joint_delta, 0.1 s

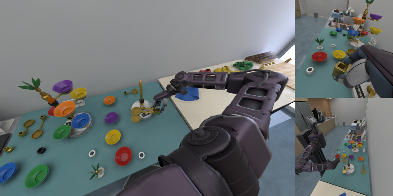R joints 36 91 -58 110 141 -57 -51, 316 -263 207, -36 40 -85, 61 79 12, 8, tips 17 25 104, 13 55 105, 5 38 53, -8 35 47, -18 35 42. Torso joints 672. Base. Head -36 49. Camera 113 -49 650, 53 -38 -76, -58 -81 0

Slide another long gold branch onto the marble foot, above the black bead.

R550510569544471540697492t498531484i506466481m500500500r499501500l500500500 B500500500 E500500
